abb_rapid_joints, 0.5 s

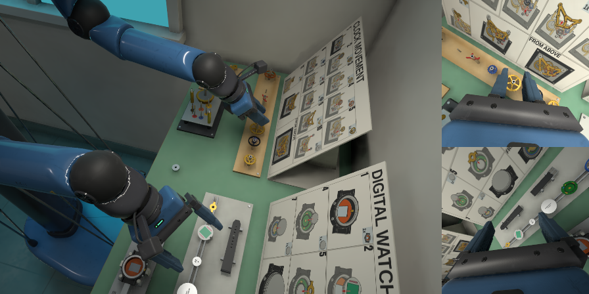R joints 20 -13 119 0 -66 -142, 469 -355 986, 60 -22 -77, -71 -59 -39, 94. L joints -28 20 71 -26 -57 -139, 652 3 942, 67 6 -74, 9 -100 0, 32. Torso joints 802. Base. Camera 478 -520 1520, 8 58 -81, 100 -6 5
T_ROB_R: MoveAbsJ [19.7,-13.0,119.3,-0.1,-66.4,-142.2], vmax, fine, tool0;
T_ROB_R: g_MoveTo 94.0;
T_ROB_L: MoveAbsJ [-28.2,20.4,70.7,-26.0,-56.9,-139.3], vmax, fine, tool0;
T_ROB_L: g_MoveTo 32.0;
Set_torso [802.1];
Set_base [0.0,0.0,0.0];

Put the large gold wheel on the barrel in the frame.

T_ROB_R: MoveAbsJ [19.7,-13.1,119.3,-0.1,-66.4,-142.2], vmax, fine, tool0;
T_ROB_L: MoveAbsJ [-28.1,20.3,70.4,-26.1,-56.3,-139.1], vmax, fine, tool0;
Set_base [0.1,-0.1,0.0];
